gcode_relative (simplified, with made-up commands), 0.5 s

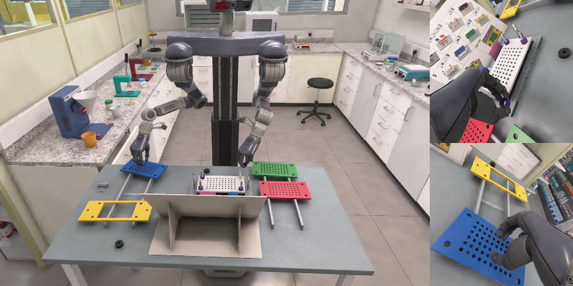R 199 -411 76, 5 -1 -100, 95 -31 5, 31, tips 15 24 124, 23 69 126, 7 70 125, -10 40 66, -21 39 59. L 253 91 108, 0 0 -100, -76 65 0, 14, tips 15 -29 125, 24 -57 126, 6 -59 125, -10 -42 56, -22 -41 51. Base. Camera 1283 -4 854, -85 -4 -52, -3 100 -2

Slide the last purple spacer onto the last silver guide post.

T1 G91 G1 X0.5 Y0.2 Z0.0 A0.0 B0.0 C0.0 S30.7
T2 G91 G1 X42.3 Y-17.5 Z24.3 A0.2 B-0.3 C-16.7 S0.5
T2 M100 (thumb) -1.0 1.1 0.0
T2 M100 (index) 0.0 -0.9 0.0
